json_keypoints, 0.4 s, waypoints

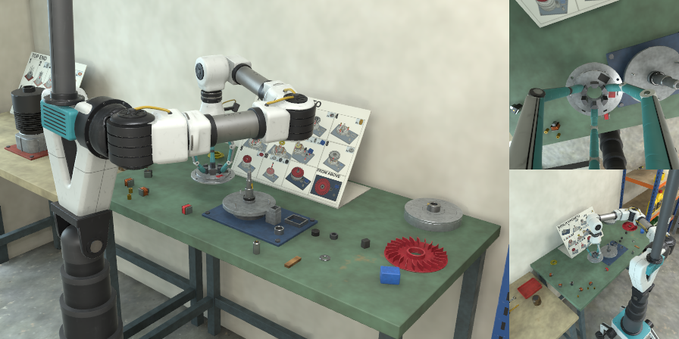R 456 30 104, 0 1 -100, -63 -77 -1, 50, tips 0 -30 199, 27 16 199, -27 16 199. Base. Camera -632 -1268 791, 64 66 -38, 72 -69 1
{"arm": {"points": [455.5, 29.6, 223.6, 478.0, 57.1, 103.8, 433.9, 3.3, 103.3], "thumb": [0.0, -30.2, 198.6], "index": [27.2, 16.3, 199.0], "middle": [-27.1, 16.3, 198.9]}, "base": [0.0, 0.0, 0.000]}

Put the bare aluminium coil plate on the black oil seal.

{"arm": {"points": [456.1, -30.8, 288.6, 483.7, -31.8, 168.6, 428.5, -29.9, 168.6], "thumb": [0.0, -5.8, 191.9], "index": [-3.5, -2.2, 187.9], "middle": [3.4, -2.2, 188.1]}}
